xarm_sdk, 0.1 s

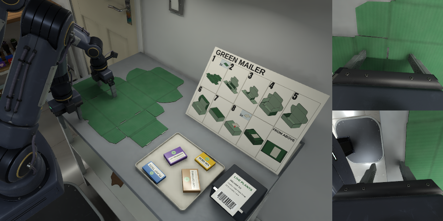R 300 11 21, -2 0 -100, 100 0 -2, 60. L 526 96 16, 9 0 -100, 0 -100 0, 110. Base. Camera 89 -736 711, 52 52 -68, 71 -70 1
right.set_servo_cartesian([300.2, 11.2, 20.6, -178.9, 0.1, 89.9])
right.set_gripper_position(465)
left.set_servo_cartesian([525.9, 96.1, 15.5, 179.9, -4.9, -0.1])
left.set_gripper_position(850)
base.move(0.0, 0.0, 0.0)

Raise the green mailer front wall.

right.set_servo_cartesian([301.5, 12.1, 16.2, -178.9, 0.2, 89.9])
left.set_servo_cartesian([525.8, 97.0, 2.9, 179.9, -4.9, -0.1])
base.move(0.0, 0.1, 0.0)
